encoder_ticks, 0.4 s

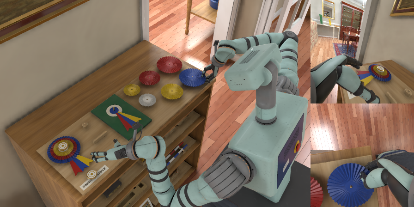R joints 56 93 -34 131 -117 84 3, 487 -268 46, 74 41 -53, -46 -26 -85, 0, tips 18 55 92, 18 70 106, 4 65 105. L joints 38 14 18 141 33 -130 127, 520 348 110, 83 -18 -53, -21 -98 0, 81, tips 13 9 104, 18 -88 105, 4 -88 105. Torso joints 144. Base. Camera -32 780 1073, 41 -55 -73, -80 -60 1
2687,3107,1660,3540,717,3003,2087,0,18,55,92,18,70,106,4,65,105,2477,2208,2253,3655,2419,572,3491,81,13,9,104,18,-88,105,4,-88,105,144,0,0,2048

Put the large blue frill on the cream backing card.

2641,3170,1725,3567,777,2911,2120,0,19,63,85,18,64,106,4,64,105,2477,2207,2254,3657,2420,570,3490,81,13,9,104,18,-88,104,4,-88,106,144,0,0,2048
